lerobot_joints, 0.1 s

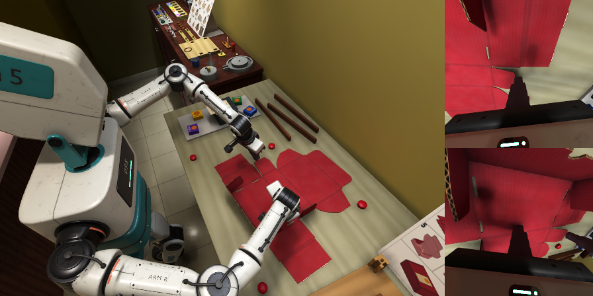R joints 77 23 -87 65 97 -59 22, 604 -39 17, 14 46 -88, -28 87 41, 0. L joints 102 24 -120 84 85 -66 91, 584 182 39, 27 15 -95, -50 87 0, 0. Torso joints 369. Base. Camera 382 -484 874, 6 67 -74, 97 -21 -11
{"right_j1.pos": 77.5, "right_j2.pos": 23.1, "right_j3.pos": -87.3, "right_j4.pos": 65.1, "right_j5.pos": 97.3, "right_j6.pos": -59.0, "right_j7.pos": 22.3, "right_grip.pos": 0, "left_j1.pos": 102.2, "left_j2.pos": 24.4, "left_j3.pos": -119.9, "left_j4.pos": 83.7, "left_j5.pos": 85.3, "left_j6.pos": -66.2, "left_j7.pos": 90.9, "left_grip.pos": 0, "t1.pos": 369.4, "forward.pos": 0.0, "left.pos": 0.0, "turn_left.pos": 0.0}

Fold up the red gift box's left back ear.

{"right_j1.pos": 76.5, "right_j2.pos": 22.3, "right_j3.pos": -87.6, "right_j4.pos": 63.7, "right_j5.pos": 97.1, "right_j6.pos": -58.4, "right_j7.pos": 21.5, "right_grip.pos": 0, "left_j1.pos": 103.0, "left_j2.pos": 24.9, "left_j3.pos": -117.5, "left_j4.pos": 83.4, "left_j5.pos": 87.0, "left_j6.pos": -65.7, "left_j7.pos": 89.7, "left_grip.pos": 0, "t1.pos": 368.6, "forward.pos": 0.0, "left.pos": 0.0, "turn_left.pos": 0.0}
